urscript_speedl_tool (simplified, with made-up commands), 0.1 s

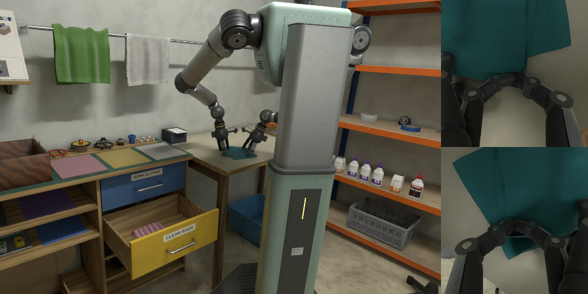R 187 507 1580, -34 94 5, 0 -6 100, 0, tips 0 -9 142, 23 85 142, 0 3 143, -23 87 141. L 51 510 1576, 22 98 3, 1 3 -100, 0, tips 0 8 142, 23 -81 144, 0 -4 143, -23 -79 144. Base. Camera 1286, 2 29 96, 100 -6 0

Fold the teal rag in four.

right: speedl(in_tool([0.002, -0.001, -0.005, 0.00, 0.00, 0.00]), a=5)
right: rq_move(255)
right: set_thumb([0.000, 0.000, 0.000])
right: set_index([0.000, 0.000, 0.000])
right: set_middle([0.000, 0.000, 0.000])
right: set_ring([0.000, 0.000, 0.000])
left: speedl(in_tool([-0.002, 0.000, -0.012, 0.00, 0.00, 0.00]), a=5)
left: rq_move(254)
left: set_thumb([0.000, 0.000, 0.000])
left: set_index([0.000, 0.000, 0.000])
left: set_middle([0.000, 0.000, 0.000])
left: set_ring([0.000, 0.000, 0.000])
set_base([0.000, 0.000, 0.00])
